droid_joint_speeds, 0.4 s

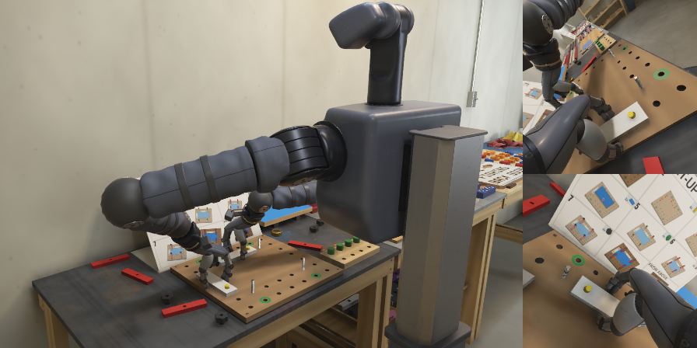R joints 53 4 -83 83 19 -77 74, 513 99 16, -2 0 -100, 99 13 -2, 53, tips 15 14 124, 24 83 126, 6 82 125, -10 41 63, -22 40 57. L joints 60 68 -95 107 105 -37 -62, 395 235 15, 0 -1 -100, -14 99 -1, 51, tips 15 -13 124, 24 -78 125, 6 -79 125, -10 -41 64, -22 -40 58. Torso joints 789. Base. Camera -595 761 628, 80 -55 -26, -57 -83 0

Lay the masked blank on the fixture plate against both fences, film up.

[0.12, 0.10, 0.08, 0.20, 0.18, -0.08, -0.17, 0.45, 0.000, -0.008, 0.000, -0.002, -0.004, 0.000, 0.000, -0.001, -0.001, 0.000, 0.000, 0.005, 0.001, -0.001, 0.004, 0.12, 0.14, 0.04, 0.22, -0.15, -0.03, 0.39, 0.51, 0.000, -0.007, 0.000, 0.000, 0.004, 0.000, 0.000, 0.004, 0.000, 0.000, 0.000, 0.002, 0.002, 0.000, 0.003, 0.000, 0.000, 0.000, 0.000]
